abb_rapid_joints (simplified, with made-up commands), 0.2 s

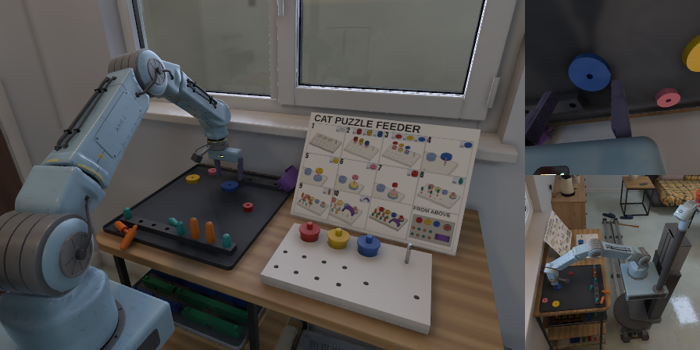R joints -16 57 -15 72 -1 63 -18, 690 95 56, -1 0 -100, 0 100 0, 72. Torso joints 493. Base. Camera -156 -474 532, 81 39 -44, 42 -91 -3
MoveAbsJ [-16.5,57.2,-15.1,71.7,-1.3,62.5,-18.3], v10, fine, tool0;
g_MoveTo 72.0;
Set_torso [492.7];
Set_base [0.0,0.0,0.0];

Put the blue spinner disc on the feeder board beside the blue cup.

MoveAbsJ [-16.3,57.7,-14.9,71.9,-0.8,61.5,-18.0], v40, fine, tool0;
Set_base [0.1,-0.1,0.0];
